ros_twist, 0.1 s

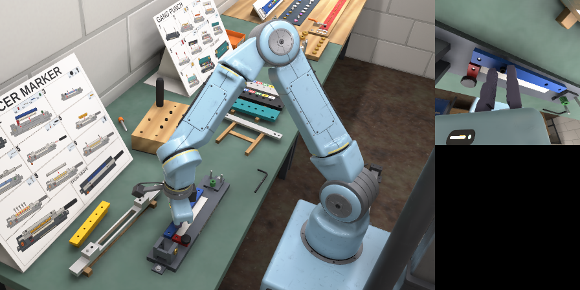R 425 204 899, 0 0 -100, 65 -76 0, 16. Base. Camera 85 862 1717, 28 -73 -62, -90 -42 9

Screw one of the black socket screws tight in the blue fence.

twist: {linear: {x: 0.000, y: 0.000, z: 0.000}, angular: {x: 0.00, y: 0.00, z: 0.00}}
gripper: {position: 0.000}
cmd_vel: {linear: {x: 0.000, y: 0.000}, angular: {z: 0.00}}
